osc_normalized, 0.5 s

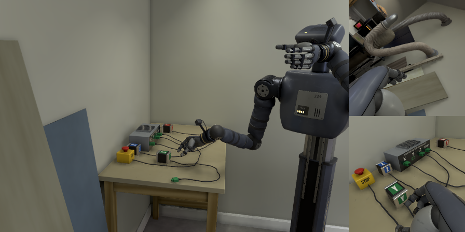R 377 -516 80, 60 -36 -72, -51 -86 0, 25, tips 15 19 124, 15 75 126, 6 43 74, -10 40 66, -21 39 59. L 474 4 607, 63 -77 2, -77 -63 14, 96, tips 15 12 123, 21 -106 124, 4 -106 125, -13 -107 122, -28 -104 102. Base. Camera 1421 398 614, -71 -66 -24, -68 73 2

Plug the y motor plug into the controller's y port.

[0.412, 0.555, -0.085, 0.000, 0.000, 0.000, 0.47, 0.000, 0.000, 0.000, 0.000, 0.000, 0.000, 0.000, 0.000, 0.000, 0.000, 0.000, 0.000, 0.000, 0.000, 0.000, 0.000, 0.000, 0.000, 0.000, 0.000, 0.000, -1.00, 0.000, 0.000, 0.000, 0.000, 0.000, 0.000, 0.000, 0.000, 0.000, 0.000, 0.000, 0.000, 0.000, 0.000, 0.000, 0.000, 0.000, 0.000]
